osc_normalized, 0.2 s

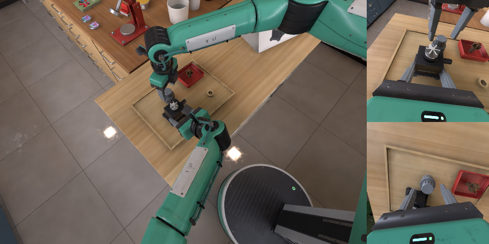R 736 -71 77, 0 0 -100, 14 -99 0, 65. L 648 -19 40, 79 -20 -58, -24 -97 1, 62. Base. Camera 469 193 615, 24 -31 -92, -83 -55 -3

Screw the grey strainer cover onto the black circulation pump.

[0.002, 0.001, -0.149, 0.000, 0.000, 0.000, -0.18, 0.000, 0.000, 0.000, 0.000, 0.000, 0.000, 0.11, 0.000, 0.000, 0.000]
